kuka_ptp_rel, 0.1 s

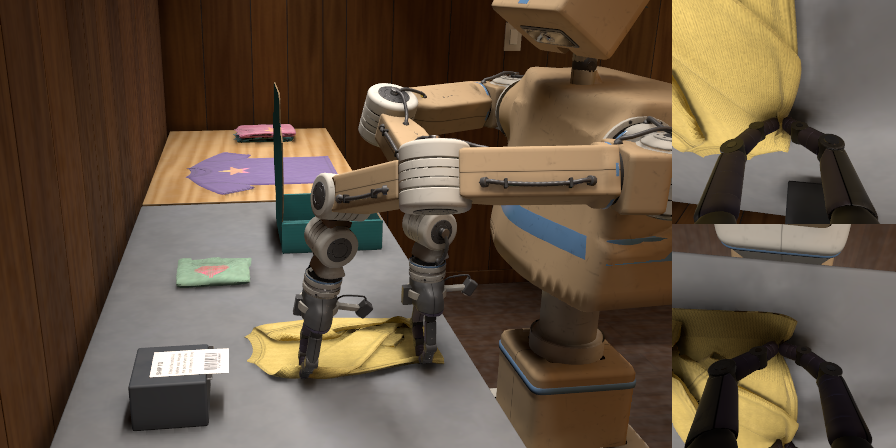R joints 94 -18 -111 93 -68 1 108, 265 17 15, 0 0 -100, -4 100 0, 0, tips 0 -14 143, 0 1 143. L joints 93 -5 -115 66 -59 3 75, 469 37 18, 17 -11 -98, -1 99 -11, 0, tips 0 5 146, 0 -12 147. Torso joints 461. Base. Camera 564 1119 628, -13 -94 -32, -99 13 0

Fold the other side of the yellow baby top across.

R: PTP_REL {A1 0.43, A2 0.16, A3 0.51, A4 0.50, A5 -0.36, A6 0.23, A7 0.32}
L: PTP_REL {A1 0.56, A2 -0.11, A3 0.35, A4 0.16, A5 -0.76, A6 0.11, A7 0.60}
L: GRIP(0.0)
